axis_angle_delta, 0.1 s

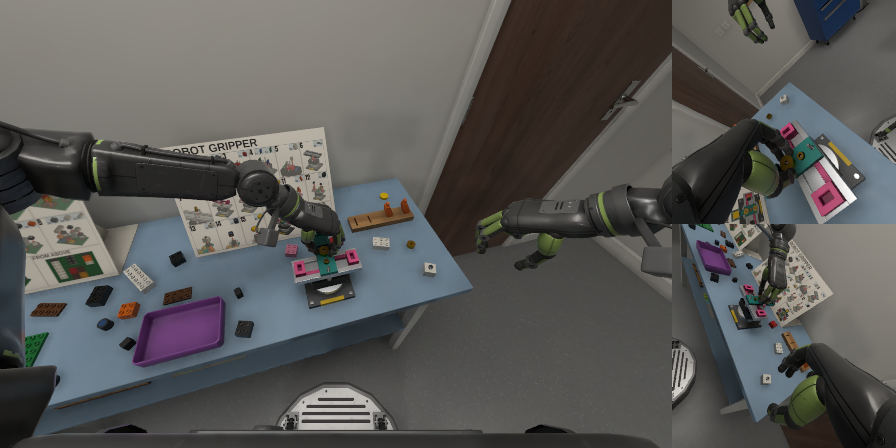R 343 -301 1042, 1 0 -100, 64 77 0, 48, tips 15 16 124, 24 78 125, 7 78 126, -10 40 66, -21 39 59. L 419 29 949, 0 0 -100, -13 99 0, 16, tips 16 -32 124, 25 -62 125, 6 -63 125, -10 -40 60, -21 -39 54. Base. Head 0 49. Camera 101 -1 1403, 66 0 -75, 0 -100 0

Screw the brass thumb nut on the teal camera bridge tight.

right position: -0.1 -0.1 0.0; thumb: 0.0 0.0 0.0; index: 0.0 0.0 0.0; middle: 0.0 0.0 0.0; ring: 0.0 0.0 0.0; little: 0.1 0.0 0.0
left position: 0.0 0.0 0.0; rotation: 0.01 0.00 -1.00 15.5; gripper: 0.1; thumb: 0.1 -2.0 -0.7; index: -0.3 1.2 -0.4; middle: -0.1 1.0 -0.5; ring: 0.0 -0.1 -0.2; little: 0.0 -0.1 -0.2
base: 0.0 0.0 0.0
head: -0.1 -0.1
